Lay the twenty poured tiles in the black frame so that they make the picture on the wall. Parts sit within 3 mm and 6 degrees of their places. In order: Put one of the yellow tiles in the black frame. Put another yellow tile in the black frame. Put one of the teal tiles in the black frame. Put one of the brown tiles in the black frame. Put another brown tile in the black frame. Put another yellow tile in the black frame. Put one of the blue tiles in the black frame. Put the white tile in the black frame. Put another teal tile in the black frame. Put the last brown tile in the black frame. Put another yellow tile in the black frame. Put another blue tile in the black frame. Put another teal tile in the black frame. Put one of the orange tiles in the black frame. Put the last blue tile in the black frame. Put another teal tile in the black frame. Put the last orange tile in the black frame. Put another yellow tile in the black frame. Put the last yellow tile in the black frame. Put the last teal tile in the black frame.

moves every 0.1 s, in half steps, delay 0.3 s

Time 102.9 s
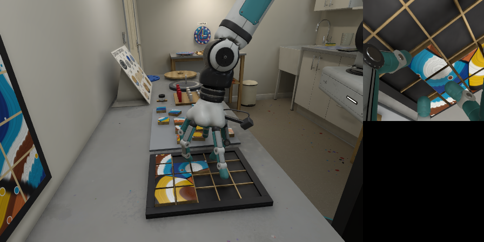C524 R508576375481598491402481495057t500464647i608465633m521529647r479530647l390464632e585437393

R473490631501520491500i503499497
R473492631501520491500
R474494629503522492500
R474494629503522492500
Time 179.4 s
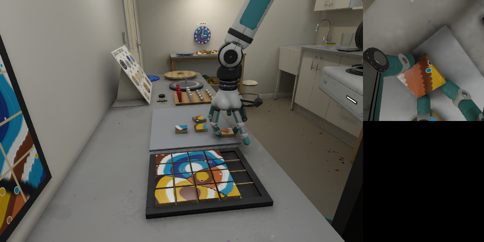C524 R535584416500600500400500497047t500469647i613464629m518525647r481526647l388463630e588435409

R504470440503538503500
R504480408503556503500
R502488398504562505500
R502494398502564506500i499500501m500497499l501500501
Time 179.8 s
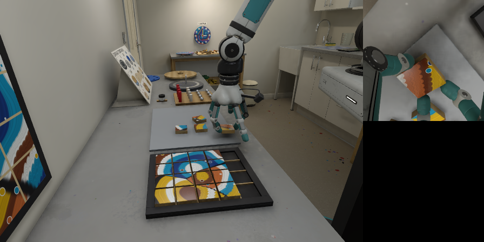C524 R535578410499600501400499510047t500469647i610464632m518525647r481526647l393465634e593431405

R502496398500564506500
R503496400500564506500
R503496400500566506500
R503496395501566508500
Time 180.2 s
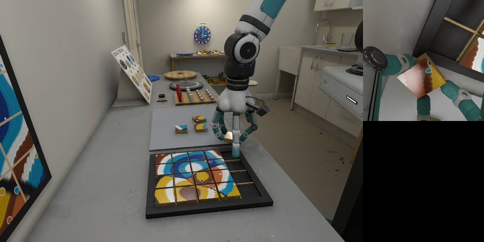C524 R535576386496600505418494557047t500469647i609465633m518525647r482526647l394465635e595431395

R503496393499566509500
R503498393499568509500
R503500400499566509500
R502500418499554509500r499498499
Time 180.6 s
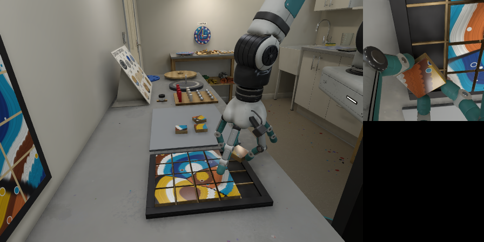C524 R535576366494599509449490586047t500469647i609465633m518525647r482526647l394466635e595432385

R502502441497538508500
R503506469497522503500
R503510490
hold
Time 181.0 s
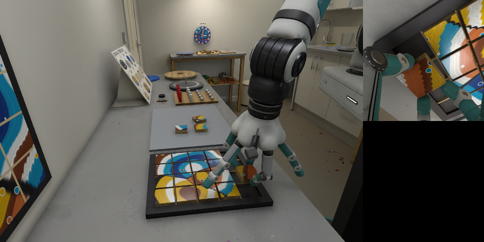C524 R535577347492599511489488599047t500469647i609465633m518525647r481526646l394465635e594435376

R501500502
R503498501
hold
R503500501
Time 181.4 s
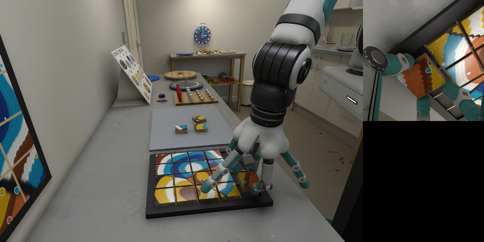C524 R535578346492599511491489599047t500469647i609465633m518525647r481526646l394466635e593436374

R501508502499502503500
R501516504497502503500
R501518504
R501512502
R500506500
hold
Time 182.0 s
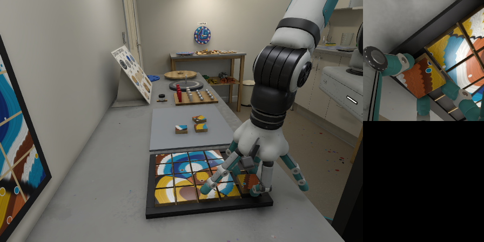C524 R535581346491599510492490599047t500469647i609465633m518525647r481526646l394466635e592437374

R504500500
R508498499
hold
hold
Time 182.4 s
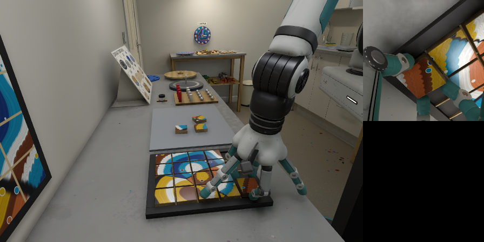C524 R534582346491599510492490599047t500469647i609465633m518525647r481526646l394466635e591438373

R503500501r500498500
Rt500502500m500499500r500499500
Rt500499500m499500500r500500499
R503498501m500501500r500501500
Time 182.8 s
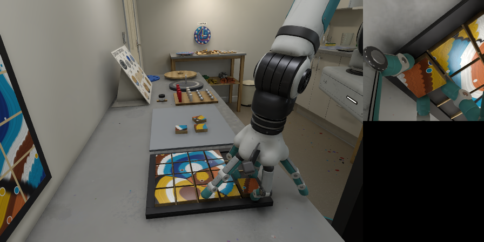C524 R535582346491599510492490599047t500469647i609465633m518525647r481526646l394466635e592438373

Rt500498500m501500500r499501500
Rm501501500
Rt500498500m502501500r498501500
Rt500496500m502502500r498502500
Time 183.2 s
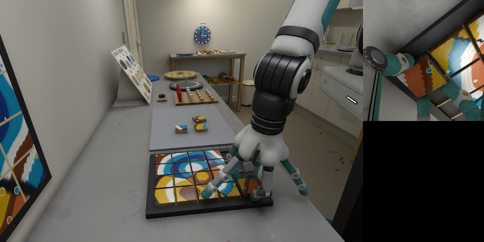C524 R535582346491599509492490599049t500468647i609465633m519527647r481527646l394466635e592438373

Rt500495500
Rr500501500
Rr501499500
R501488504
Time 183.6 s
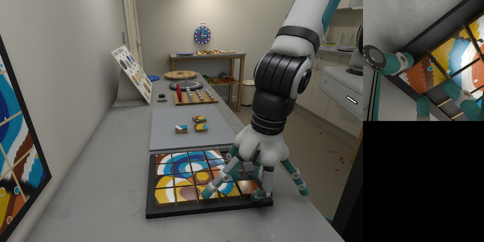C524 R535582346491599510492490599053t500466646i609465633m520528647r479528646l394466635e592438373

R500470506
R494460533499500498500i501500499m501501499l498499498
R483466571497500497500t500501500i503499497m500501499r499501500l495499496
R475476605497500497500l495498496
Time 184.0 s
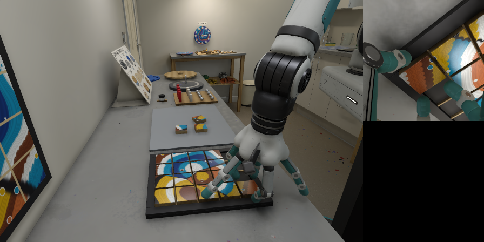C524 R535580346491599510491490599056t500463647i609465633m521529647r480528646l394466635e593437374

R470482620497500497500l495499496
R468488625497500497500i504499496
R467490627497498497500
R467492627497498497500
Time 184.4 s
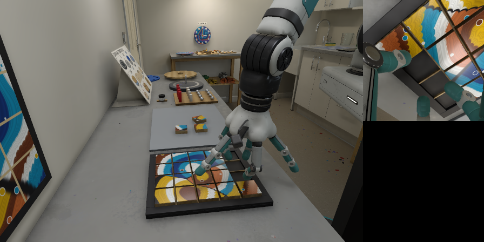C524 R531575362493599507491492599056t500464646i609465633m521529646r479529646l389464631e594433385

R469492627497500497500i502499498
R469496628499500496500
R469498627499498496500
R469500622497498497500i504499496
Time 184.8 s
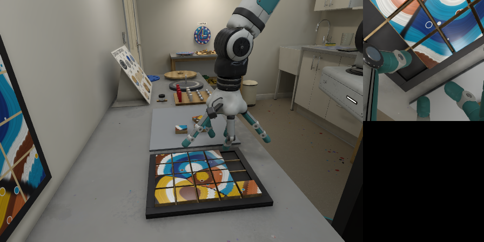C524 R523573389496600504490496599056t500464646i609465633m521529646r479529646l388464630e591433397

R471502615497500497500
R478508595
R484518569499500498500
R492522540
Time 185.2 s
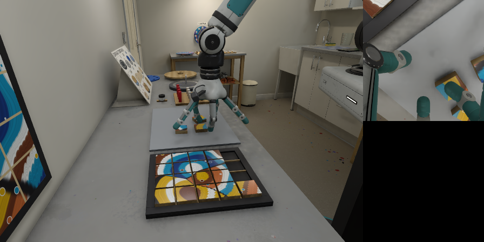C524 R517573415499600501489499599056t500464646i609465633m521529646r479529646l388464630e586436409

R498518516
R501510502
R502504499
hold
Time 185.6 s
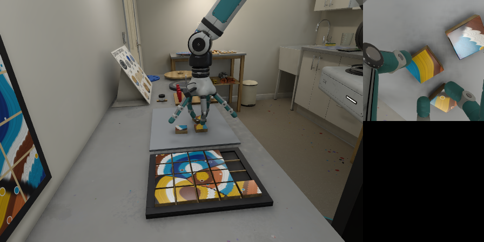C524 R513577428500600500489500599056t500464646i609465633m521529646r479529646l388464630e582440414

hold
R503500501
R503508501
R503518501
R503522501
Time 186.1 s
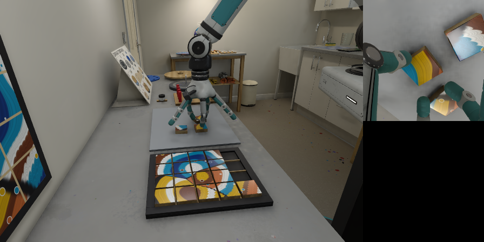C524 R513578428500600500489500599056t500464646i609465633m521529646r479529646l388464630e581440414

R503520501
R503514501
R502508499
R500504500
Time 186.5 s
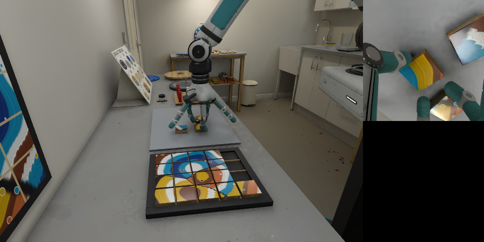C524 R514582428500600500489500599056t500464646i609465633m521529646r479529646l388464630e579442414

hold
hold
hold
Rt500503500m499497500r502498500
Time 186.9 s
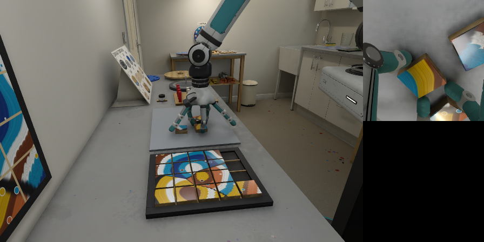C524 R513584428500600500489500599056t500464646i609465633m521529646r479529646l388464630e578443415

Rt500505500m498496500r502497500
hold
Rt500505500m497497500r502497500
Rt500500501m497496500r502497500
Rt500499500m500501500r501499500
R503498501t500503498i503499497m500499499l501500501
